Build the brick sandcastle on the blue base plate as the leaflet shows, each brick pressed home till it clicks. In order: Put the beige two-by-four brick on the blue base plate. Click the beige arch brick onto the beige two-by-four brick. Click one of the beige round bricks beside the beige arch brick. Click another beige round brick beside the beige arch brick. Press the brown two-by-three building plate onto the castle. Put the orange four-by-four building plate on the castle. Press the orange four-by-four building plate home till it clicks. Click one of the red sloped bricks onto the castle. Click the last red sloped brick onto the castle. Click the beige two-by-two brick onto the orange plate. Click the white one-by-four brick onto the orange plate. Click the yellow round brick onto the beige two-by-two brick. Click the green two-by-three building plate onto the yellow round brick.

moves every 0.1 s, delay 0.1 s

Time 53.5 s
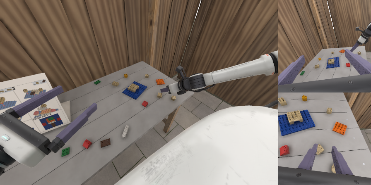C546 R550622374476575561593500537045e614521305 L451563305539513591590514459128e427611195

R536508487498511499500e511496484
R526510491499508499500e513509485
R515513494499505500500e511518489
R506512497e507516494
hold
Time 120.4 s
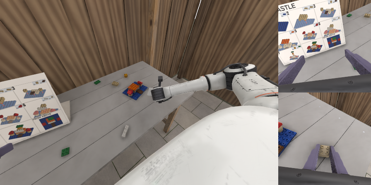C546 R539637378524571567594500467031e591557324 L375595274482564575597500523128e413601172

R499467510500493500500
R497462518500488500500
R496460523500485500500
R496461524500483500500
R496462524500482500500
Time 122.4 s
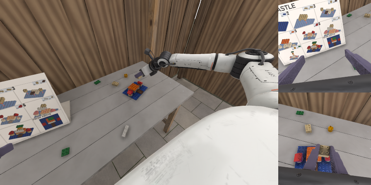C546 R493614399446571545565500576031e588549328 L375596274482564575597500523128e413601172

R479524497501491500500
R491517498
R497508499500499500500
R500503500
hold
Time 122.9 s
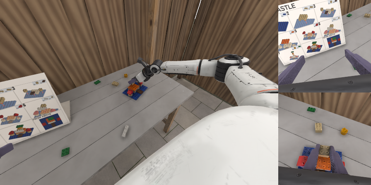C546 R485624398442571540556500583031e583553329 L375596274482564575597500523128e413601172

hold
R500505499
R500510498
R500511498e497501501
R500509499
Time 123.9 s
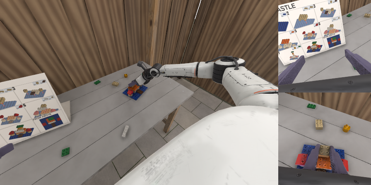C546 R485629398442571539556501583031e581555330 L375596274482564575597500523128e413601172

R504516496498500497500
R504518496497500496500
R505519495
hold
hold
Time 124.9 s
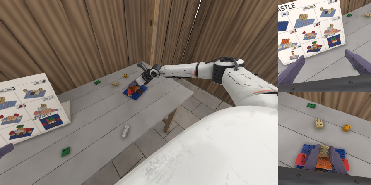C546 R485630397442571540556500583031e581555329 L375596274482564575597500523128e413601172

hold
hold
hold
hold
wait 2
R500490500
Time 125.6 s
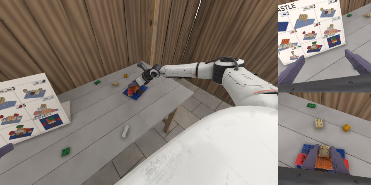C546 R485630397442571540556500583037e581555329 L375596274482564575597500523128e413601172

R500479498
R502472488500499499500
R503472475
R504483462499499499500
R505496453498498498540
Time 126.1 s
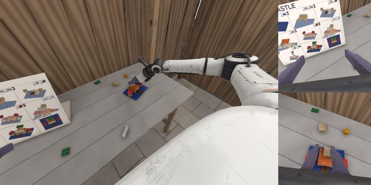C546 R486618387442572539556500583037e589550327 L375596274482564575597500523128e413601172

R506503449498497498540
R505503449498497498540e518496490
R505503448498497498540e515496491
R505502449499498498522e514498491
R506503450499498498500e512498492
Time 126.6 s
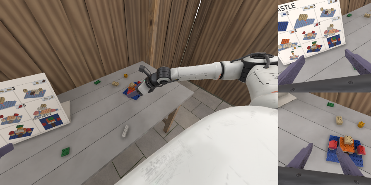C546 R490619359444575535552499585077e599548321 L375596274482564575597500523128e413601172

R505503453498497498500
R504502463
R502501474
R501501487
R500501496
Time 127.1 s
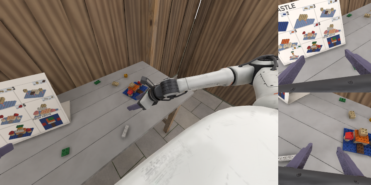C546 R491620342444576532550500587077e602548319 L375596274482564575597500523128e413601172

hold
hold
B496500505
B484500518
R500499499500499500500 B468499535
R500498498 L500498497 B455498549
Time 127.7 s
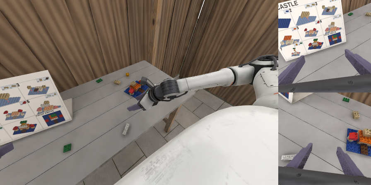C546 R492620342444577531549500587077e602548318 L375596274482564574597500523128e413601172

L500499497 B448497556
B449498555
R500500500 B456498548
B469499534
R500501501 B486499516
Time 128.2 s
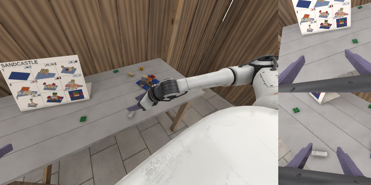C546 R491619342444576532549500587077e601549320 L375596274482564575597500523128e413601173

R501501502 L500501503
hold
hold
hold
hold
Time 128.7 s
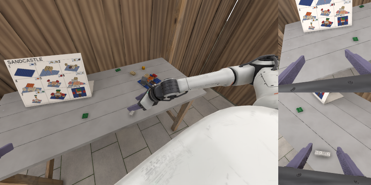C546 R492620342444576531549500587077e602548319 L375596274482564575597500523128e413601172

hold
R498511500
R497523500
R496531501
R496533501
R497530500
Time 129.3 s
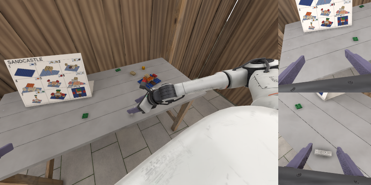C546 R490630342444576531549500587077e598554320 L375596274482564575597500523128e413601172

R499522500
R500512500
hold
hold
R500499500500500500460
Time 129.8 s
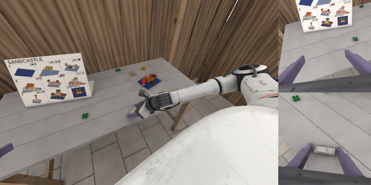C546 R490638342444576531549500587077e597557321 L375596274482564575597500523128e413601172

R500500500500500500460
R500500500500500500460
R500500500500500500460
R500500500500500500490
R500500500500500500490
R500500500500500500490
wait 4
R500492500
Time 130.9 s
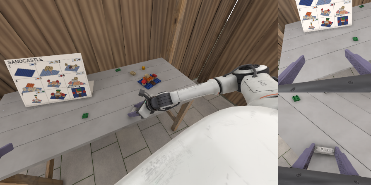C546 R490638342444576531549500587062e597557321 L375596274482564575597500523128e413601172

R500483500
R500475500
R500471501
R500474500e504487500
R500481500e502488501
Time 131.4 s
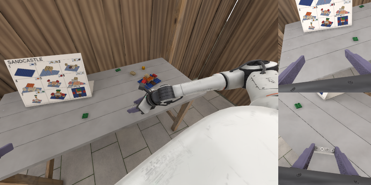C546 R490625342444576531549500587062e599551320 L375596274482564575597500523128e413601172

R500490500e501495500
hold
hold
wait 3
R500500501
hold
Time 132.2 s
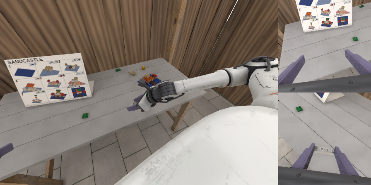C546 R490623342444576531549500587062e600550320 L375596274482564575597500523128e413601172

hold
hold
B503500498
B512500493
B525500486
B537499479
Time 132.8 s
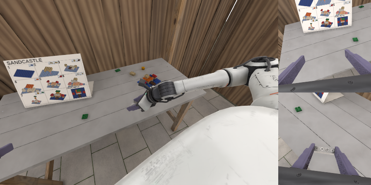C546 R489622343444576532549500587062e599550322 L375595274482564575597500523128e411601175

R500501501 B547499472
B555498467
L500501501 B560498465
B563498463
L500500501 B562498463
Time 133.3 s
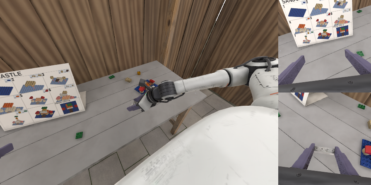C546 R490623343444576531549500587062e600550322 L375596274482564575597500523128e410601177

B559498465
B554498468
B546499473
B536499479
B524500486
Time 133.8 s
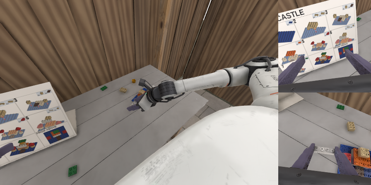C546 R490623342444577531549500587062e600550320 L375596274482564574597500523128e412601174

R500499499 L501499498 B511500493
hold
R500499499
L500499500
hold
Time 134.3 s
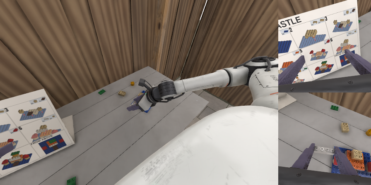C546 R490623343444576532549500587062e600550320 L375596274482564575597500523128e413601172

hold
hold
R508498509500501500500
R518495519
R528492529500502500500
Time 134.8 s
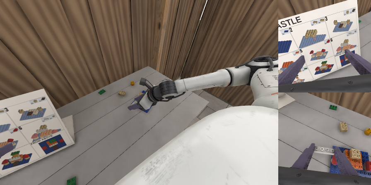C546 R493622346444576532550500587062e603548318 L375596274482564575597500523128e413601172

R534492536500503501500
R536495538500503501500
R533499535500503500500
R523505525
R512509513501501500500
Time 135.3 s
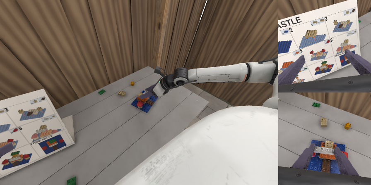C546 R510620364445576534554501584062e611543311 L375596274482564575597500523128e413601172

R505508504501501500500
R502503501
hold
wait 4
R500500499
hold
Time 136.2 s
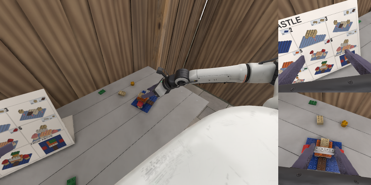C546 R511622365445576535554500584062e611543311 L375596274482564575597500523128e413601172

hold
hold
R500507500499500499500
R500513499
R500515499
R500513500
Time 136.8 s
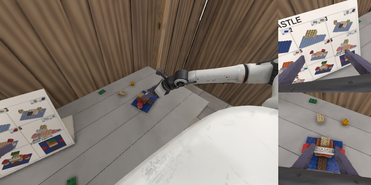C546 R511626365446577535554501584062e610544312 L375596274482564575597500523128e413601172

R500509500
R501506500
R501505499500500499500
R502507499499500498500
R503510498498500498500
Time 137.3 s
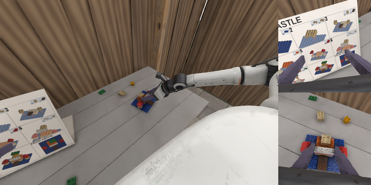C546 R511629365446576535554500584062e609545313 L375596274482564575597500523128e413601172

R503513498497500498500
R503514497
R504514497
R504515497497501497500
hold
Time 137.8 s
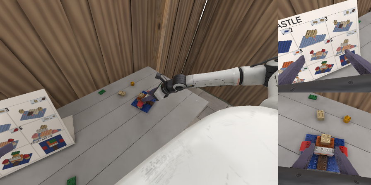C546 R511630366446576535554500584062e609546313 L375596274482564575597500523128e413601173

hold
R503512498498500498500
R502508498
R501504499499500499500
R500501499499500500510
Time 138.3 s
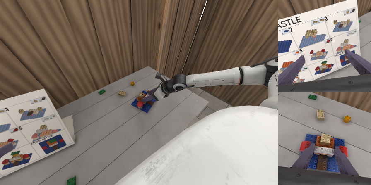C546 R511630365446576535554500584062e609546313 L375596274482564575597500523128e413601172

R500501500499500500507
hold
hold
R500500500500500500500
hold
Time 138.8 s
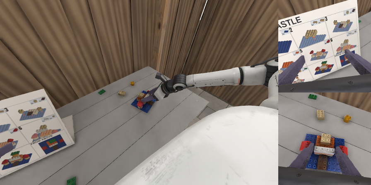C546 R511630365446577535554500584069e609546313 L375596274482564575597500523128e413601172

hold
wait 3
R500490500
R499479501
R494472510500502500500
R488474521500504501500
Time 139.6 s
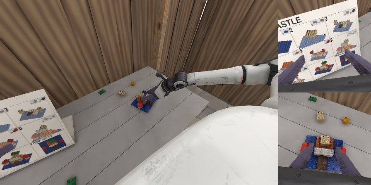C546 R511624366446577535555500584069e610544312 L375596274482564575597500523128e413601172

R481485533501506502500e481503518
R477498541502507502476
R476504545502508502500
R476506545502509502500
R476506545502509502500
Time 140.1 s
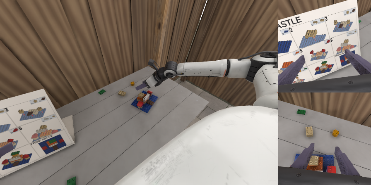C546 R500620386448574543565501576046e596548323 L375596274482564575597500523128e413601172

R477507544502509502500
R479511541503508501500
R482514535503507501500e466512512
R488514522502505501500e477507507
R495512511
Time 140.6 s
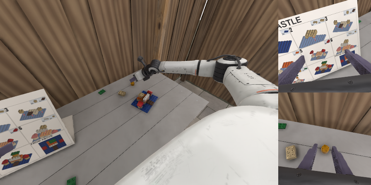C546 R488625407453571552575500566045e578555331 L375596274482564575597500523128e413601172

R499509504
hold
hold
hold
R501500500
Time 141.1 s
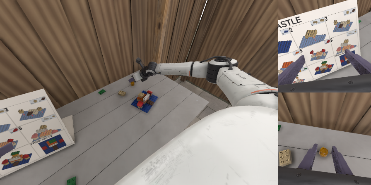C546 R487628408454571553575500566045e577556331 L375596274482564575597500523128e413601172

hold
R502500500
hold
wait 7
R499500500
hold
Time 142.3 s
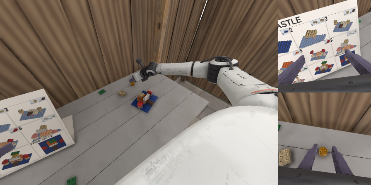C546 R488628408454571553575500566045e577556331 L375596274482564575597500523128e413601172

hold
hold
R498506502
R496512504
R495517504
R496519504
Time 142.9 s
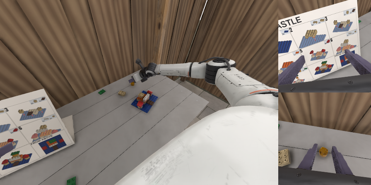C546 R487631410454571553575500566045e574558331 L375596274482564575597500523128e413601172

R498517503
R499512501
R500506500
hold
hold
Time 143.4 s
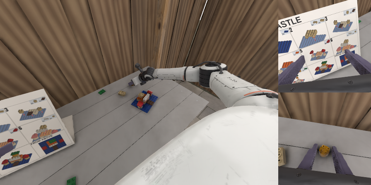C546 R486638411454571553575500566045e571561331 L375596274482564575597500523128e413601172

R500500500500500500460
R500500500500500500460
R500501500500500500460
hold
R500500500500500500467
hold
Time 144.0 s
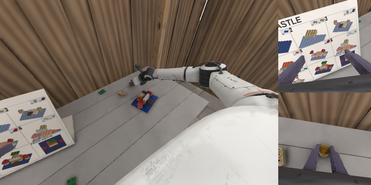C546 R486638410454571553575500566030e571561331 L375596274482564575597500523128e413601172

R500500500
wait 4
R500489499
R501478497500499500500
R506475486500493500500
R511479473500487500500
R514483466499483500500
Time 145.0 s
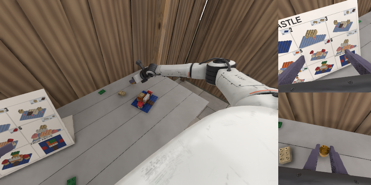C546 R488628404449570549569499572030e580555330 L375596274482564575597500523128e413601172

R514486463499482500500
R514488462499481500500
R515488462500481500500
R515487462500482500500
R515489462499482500500
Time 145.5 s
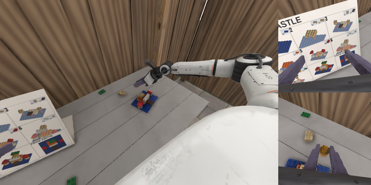C546 R496621384436571530541499591030e597549322 L375596274482564575597500523128e413601172

R514492464499482501500
R513497468499484501500
R509505477500489500500
R505510488500494500500
R502508496
